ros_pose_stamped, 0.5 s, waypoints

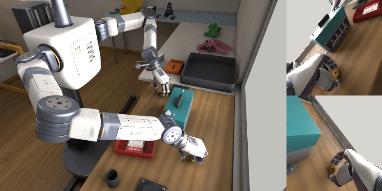R 690 -186 19, 0 0 -100, 88 47 0, 36, tips 15 22 124, 24 72 125, 6 74 125, -10 40 66, -21 39 59. L 449 174 20, 0 0 -100, -88 47 0, 39, tips 15 -20 124, 23 -74 126, 7 -74 125, -10 -40 66, -21 -39 59. Base. Camera 692 -637 659, -31 72 -62, 93 37 -3
right_pose: {position: {x: 0.6904, y: -0.1860, z: 0.0194}, orientation: {x: 0.515, y: 0.857, z: 0.002, w: 0.001}}
right_gripper: {position: 0.0362}
right_thumb: {thumb_x: 0.0151, thumb_y: 0.0218, thumb_z: 0.1241}
right_index: {index_x: 0.0236, index_y: 0.0723, index_z: 0.1253}
right_middle: {middle_x: 0.0060, middle_y: 0.0737, middle_z: 0.1251}
right_ring: {ring_x: -0.0098, ring_y: 0.0399, ring_z: 0.0659}
right_little: {little_x: -0.0215, little_y: 0.0395, little_z: 0.0594}
left_pose: {position: {x: 0.4491, y: 0.1738, z: 0.0199}, orientation: {x: -0.514, y: 0.858, z: 0.000, w: 0.000}}
left_gripper: {position: 0.0385}
left_thumb: {thumb_x: 0.0153, thumb_y: -0.0203, thumb_z: 0.1244}
left_index: {index_x: 0.0233, index_y: -0.0736, index_z: 0.1255}
left_middle: {middle_x: 0.0065, middle_y: -0.0741, middle_z: 0.1254}
left_ring: {ring_x: -0.0101, ring_y: -0.0403, ring_z: 0.0662}
left_little: {little_x: -0.0210, little_y: -0.0394, little_z: 0.0595}
base: {forward: 0.0000, left: 0.0000, turn_left: 0.000}

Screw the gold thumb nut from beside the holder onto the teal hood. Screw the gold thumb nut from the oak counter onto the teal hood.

right_pose: {position: {x: 0.6904, y: -0.1862, z: 0.0162}, orientation: {x: 0.515, y: 0.857, z: 0.002, w: 0.002}}
right_gripper: {position: 0.0303}
right_thumb: {thumb_x: 0.0150, thumb_y: 0.0261, thumb_z: 0.1241}
right_index: {index_x: 0.0236, index_y: 0.0681, index_z: 0.1253}
right_middle: {middle_x: 0.0060, middle_y: 0.0687, middle_z: 0.1249}
right_ring: {ring_x: -0.0098, ring_y: 0.0408, ring_z: 0.0659}
right_little: {little_x: -0.0215, little_y: 0.0385, little_z: 0.0594}
left_pose: {position: {x: 0.4487, y: 0.1735, z: 0.0160}, orientation: {x: -0.515, y: 0.857, z: -0.001, w: 0.001}}
left_gripper: {position: 0.0306}
left_thumb: {thumb_x: 0.0151, thumb_y: -0.0254, thumb_z: 0.1243}
left_index: {index_x: 0.0233, index_y: -0.0679, index_z: 0.1254}
left_middle: {middle_x: 0.0065, middle_y: -0.0682, middle_z: 0.1253}
left_ring: {ring_x: -0.0106, ring_y: -0.0403, ring_z: 0.0661}
left_little: {little_x: -0.0207, little_y: -0.0394, little_z: 0.0596}
base: {forward: 0.0000, left: 0.0002, turn_left: 0.000}
